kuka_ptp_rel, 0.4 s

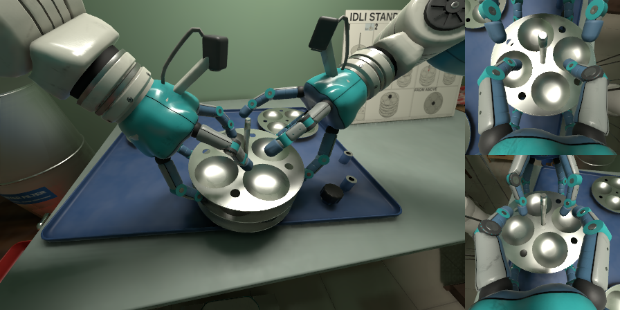R joints 38 53 -50 117 98 -55 86, 340 -90 109, -14 77 -62, 78 -30 -55, 114, tips 0 -63 123, 64 0 123, 0 64 123, -64 0 124. L joints 68 41 -82 125 -125 49 -21, 328 -5 95, 11 -59 -80, -60 -68 42, 86, tips 0 50 124, 49 0 123, 0 -49 123, -49 0 123. Torso joints 487. Base. Head -6 42. Camera 160 -9 257, 74 -8 -67, -10 -99 0

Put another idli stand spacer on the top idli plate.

R: PTP_REL {A1 -1.20, A2 1.99, A3 1.57, A4 -0.64, A5 2.73, A6 -0.95, A7 -3.21}
R: GRIP(113.5)
L: PTP_REL {A1 -1.15, A2 3.46, A3 0.04, A4 2.33, A5 0.09, A6 -1.27, A7 -1.16}
L: GRIP(85.3)
L: SET_ring({ring_x -1.4, ring_y 0.0, ring_z 0.0})
